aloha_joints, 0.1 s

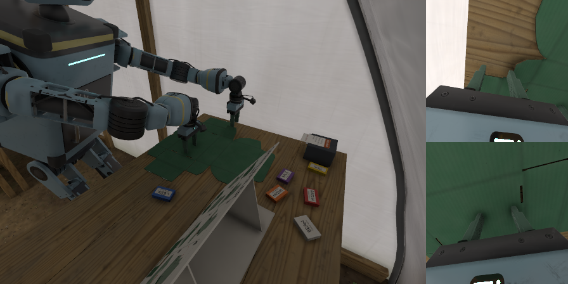R joints 92 -9 -100 67 77 -77 99, 433 117 15, 0 0 -100, -33 -94 0, 60. L joints 82 31 -58 53 60 -88 -4, 619 346 44, 1 2 -100, -34 -94 -3, 47. Torso joints 462. Base. Camera 654 -601 544, -13 82 -56, 99 17 1
[1.428, 0.534, -1.016, 0.921, 1.046, -1.536, -0.069, 0.43, 1.609, -0.157, -1.747, 1.177, 1.340, -1.343, 1.728, 0.54, 0.462, 0.000, 0.000, 0.000]

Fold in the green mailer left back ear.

[1.448, 0.551, -1.033, 1.048, 1.087, -1.602, 0.026, 0.46, 1.594, -0.153, -1.758, 1.166, 1.330, -1.323, 1.719, 0.55, 0.460, 0.000, 0.000, 0.000]
